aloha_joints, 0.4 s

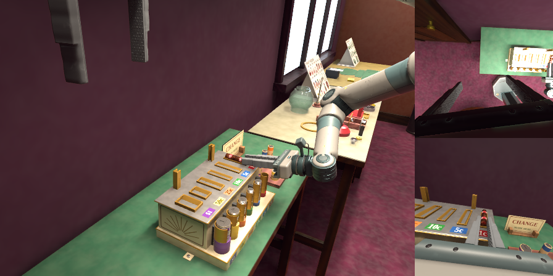R joints 47 40 -102 119 -35 -97 -73, 598 -223 148, 96 -19 -21, -19 -98 0, 18. L joints 121 38 -101 63 -72 108 -155, 686 375 585, 0 0 -100, 0 -100 0, 128. Torso joints 872. Base. Camera 431 725 673, 29 -86 -43, -94 -33 4
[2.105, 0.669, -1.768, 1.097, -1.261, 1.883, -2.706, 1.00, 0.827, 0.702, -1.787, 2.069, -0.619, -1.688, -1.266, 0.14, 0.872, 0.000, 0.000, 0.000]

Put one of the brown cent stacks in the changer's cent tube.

[2.106, 0.669, -1.767, 1.098, -1.261, 1.883, -2.706, 1.00, 0.915, 0.756, -1.670, 2.269, -0.238, -1.705, -1.397, 0.00, 0.872, 0.000, 0.000, -0.001]
